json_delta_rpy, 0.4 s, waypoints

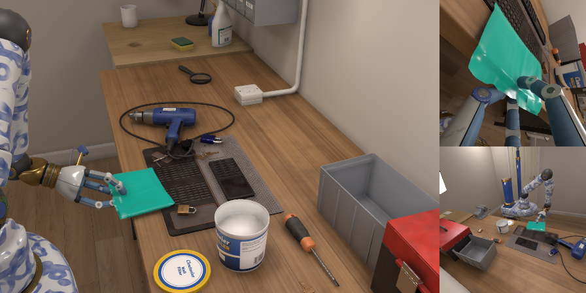R 298 -247 7, -22 -88 -41, -89 1 45, 4, tips 0 -5 148, 13 8 149, -8 5 148. Camera -619 -220 700, 81 -26 -53, -31 -95 0

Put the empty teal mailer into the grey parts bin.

{"arm": {"position": {"x": 0.1, "y": 0.0, "z": 4.8}, "grip": 0.00, "thumb": {"thumb_x": 0.0, "thumb_y": 8.3, "thumb_z": -4.6}, "index": {"index_x": -8.8, "index_y": -6.3, "index_z": -5.9}, "middle": {"middle_x": 11.2, "middle_y": -6.7, "middle_z": -5.1}}}
